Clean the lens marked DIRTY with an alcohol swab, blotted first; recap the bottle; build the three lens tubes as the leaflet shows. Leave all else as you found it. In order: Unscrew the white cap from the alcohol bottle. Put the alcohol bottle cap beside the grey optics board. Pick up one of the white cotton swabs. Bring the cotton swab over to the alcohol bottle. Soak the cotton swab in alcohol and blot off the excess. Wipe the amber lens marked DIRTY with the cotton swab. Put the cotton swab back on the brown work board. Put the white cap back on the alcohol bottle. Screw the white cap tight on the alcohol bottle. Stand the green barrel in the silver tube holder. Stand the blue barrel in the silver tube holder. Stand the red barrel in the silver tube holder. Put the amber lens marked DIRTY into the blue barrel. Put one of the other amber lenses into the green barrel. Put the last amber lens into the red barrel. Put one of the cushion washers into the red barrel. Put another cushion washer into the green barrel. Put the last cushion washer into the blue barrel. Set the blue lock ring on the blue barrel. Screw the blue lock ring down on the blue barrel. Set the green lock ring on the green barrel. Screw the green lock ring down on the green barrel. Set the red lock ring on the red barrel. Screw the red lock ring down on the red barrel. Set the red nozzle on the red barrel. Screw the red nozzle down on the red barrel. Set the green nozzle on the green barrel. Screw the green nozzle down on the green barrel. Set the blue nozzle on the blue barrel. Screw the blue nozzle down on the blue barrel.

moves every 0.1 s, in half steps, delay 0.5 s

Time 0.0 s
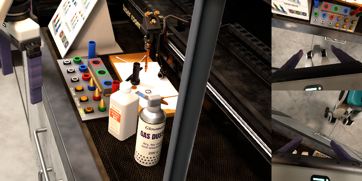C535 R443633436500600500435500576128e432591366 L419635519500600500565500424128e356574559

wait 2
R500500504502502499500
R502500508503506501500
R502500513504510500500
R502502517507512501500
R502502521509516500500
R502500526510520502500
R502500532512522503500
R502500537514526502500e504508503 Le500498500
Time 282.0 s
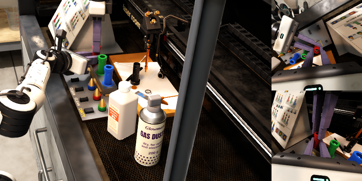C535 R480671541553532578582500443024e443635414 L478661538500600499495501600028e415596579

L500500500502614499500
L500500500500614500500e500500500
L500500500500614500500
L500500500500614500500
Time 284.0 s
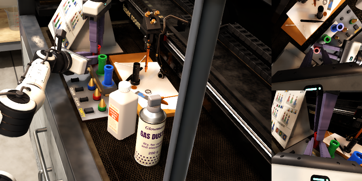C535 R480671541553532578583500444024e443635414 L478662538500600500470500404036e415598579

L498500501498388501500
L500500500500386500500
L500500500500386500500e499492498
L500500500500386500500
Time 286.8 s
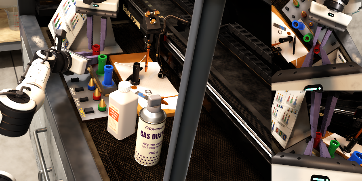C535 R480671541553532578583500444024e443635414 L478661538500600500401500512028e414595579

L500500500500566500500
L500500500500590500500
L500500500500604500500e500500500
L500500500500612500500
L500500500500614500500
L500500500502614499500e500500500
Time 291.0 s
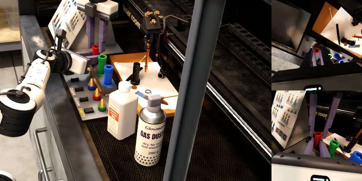C535 R480671541553532578583500444024e443635414 L478662538500600500589500454036e415597579

L500500500499386498500
L498500501500386500500
L498500501498386501500e498496501
L500500500500386500500
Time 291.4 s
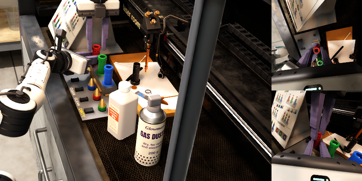C535 R480671541553532578583500444024e443635414 L478662538500600500596500527036e415597579

L500500500500386500500
L500502500500386500500
L500500500500386500500e499492498
L500500500500386500500
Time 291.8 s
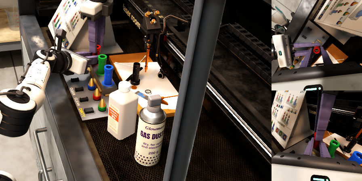C535 R480671541553532578583500444024e443635414 L478662538500600500531500595036e415597579

L502498499500390500500
L500498500500404500500
L500500500500424500482
L500500500500456500500
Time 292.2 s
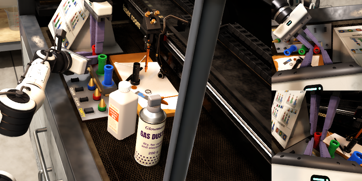C535 R480671541553532578583500444024e443635414 L478662538500600500448500585036e415597579

L500500500500484500500
hold
hold
hold
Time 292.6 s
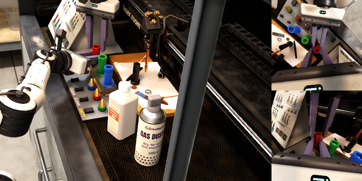C535 R480671541553532578583500444024e443635414 L478662538500600500403500525036e415596579

L500500500500532500500
L500500500500566500500e498496501
L500500500500590500500
L500500500500606500500
L500500500500612500500
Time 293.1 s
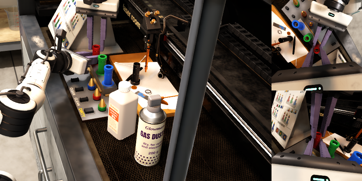C535 R480671541553532578583500444024e443635414 L478662538500600500401500512027e415596579

L500500500500614500500
L500500500500614500500e498498501
L500500500500614500500
L500500500500614500500
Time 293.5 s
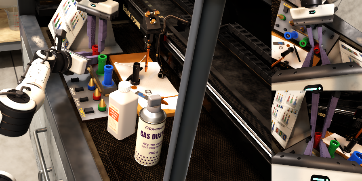C535 R480671541553532578583500444024e443635414 L478662538500600500421500561027e415595579

L500500500500614500500
L500500500502614499500e498500501
L500500500502614499500
L500500500500614500500
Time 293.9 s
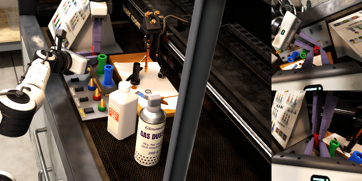C535 R480671541553532578583500444024e443635414 L478662538500600500494500600027e415596579

L501500502500614500500
L501500502502614499500e500498500
L501500502502614499500
L500500500502614499500
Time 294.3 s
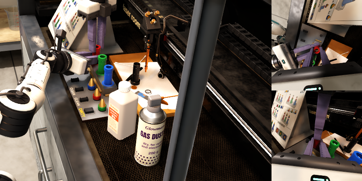C535 R480671541553532578583500444024e443635414 L478662538500600500572500569027e415597579

L500500500500614500500
L500500500500614500500e498500501
L500500500500614500500
L500500500500616500500
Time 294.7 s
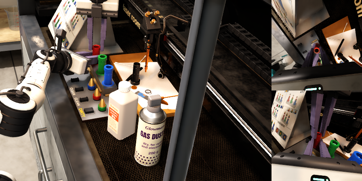C535 R480671541553532578583500444024e443635414 L478662538500600500599500489027e415597579

L500500500500616500500
L500500500500600500500e498498501
L500500500500578500500
L500500500502546499500
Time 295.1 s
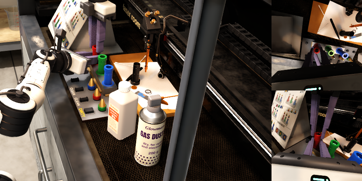C535 R480671541554533578582500443024e443635414 L478662538500600500557500418027e415598579

L500500500502518499500
hold
hold
R498500501500498500519 L500500500500502500510
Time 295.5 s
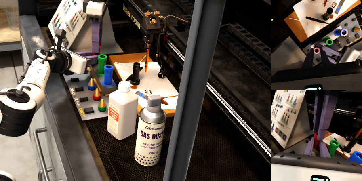C535 R480671541554533577582500443023e443635414 L478662538500600500484500401028e415598579

L500500500500502500508
hold
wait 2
R502500499
hold
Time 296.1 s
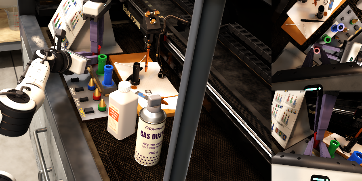C535 R480671541554532578582500443023e443635414 L478662538500600500471500404028e415598579

hold
R495496489 L500496500
R488492479 L500490500
R477486467 L500482500
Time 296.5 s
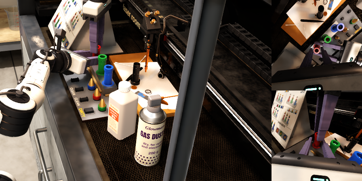C535 R480671541553532578583500444042e443635414 L478662538500600500471500404036e415598579

R467482456 L500478500500496500500
R449482451 L501480497500472500500
R433486455 L501484493500444500500
R427490464 L500488487498426501500
R430496474 L502490481498416501500e508488494
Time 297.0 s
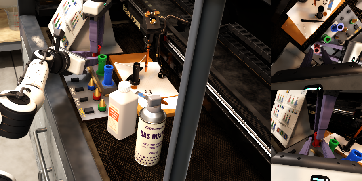C535 R478670539553532578583500444042e443635412 L478661538500600500471500404036e415598579

R447500483 L503492479500414500500e513482489
R467500492 L504494476500414500500
R480500496 L502496472500412500500
R488500499 L502496472500412500500
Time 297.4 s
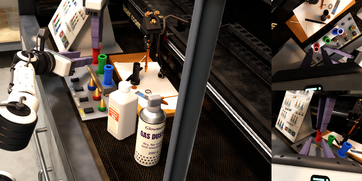C535 R468666529553532578583500444042e445635403 L478657537500600500492500400036e416597579

L504496471500414500500
R498500501 L504498471498414501500
L503500470498412501500
L505500469500412500500e517486485
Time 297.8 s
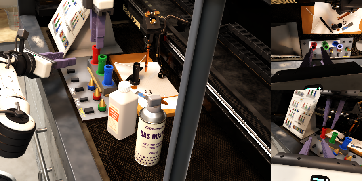C535 R456665525554532578582500443042e445638401 L478655533500600500553500415036e418594577

L505500469500414500500e515484486
L503500470499414498500e514488487
L503502470499412498500
L504502467500412500503
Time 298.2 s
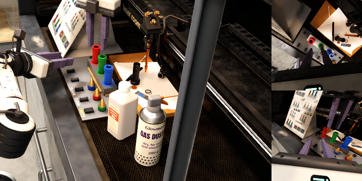C535 R454665525553532578582500443042e444638402 L479654527500600500594500466036e422593574

L504504467500414500500
L505506469500414500500
L503506470498414501500e514488484
L504506467497412499500e514484482
